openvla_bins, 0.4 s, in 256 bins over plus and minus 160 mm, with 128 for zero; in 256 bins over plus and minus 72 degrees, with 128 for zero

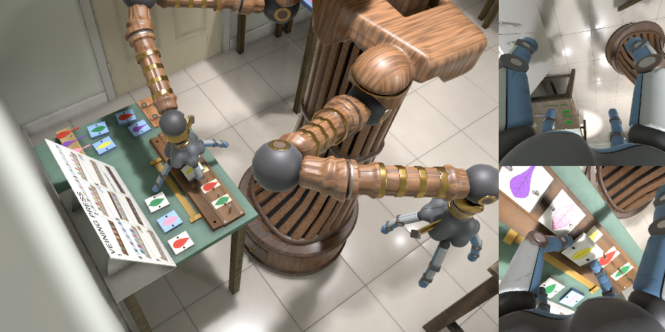R -199 7 1583, 9 47 88, 57 70 -43, 53, tips 0 -37 179, 142 0 161, 0 36 178, -143 0 160. L 456 194 1154, -5 56 83, -95 -29 14, 195, tips 0 110 179, 110 0 179, 0 -110 179, -110 0 179. Camera 1383, 6 -56 -83

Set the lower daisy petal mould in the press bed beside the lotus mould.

129 127 126 128 128 128 50 128 129 127 126 128 129 128 128 128 132 128 131 128 128 128 128 128 128 255 128 128 128 128 128 128 128 128 128 128 128 128
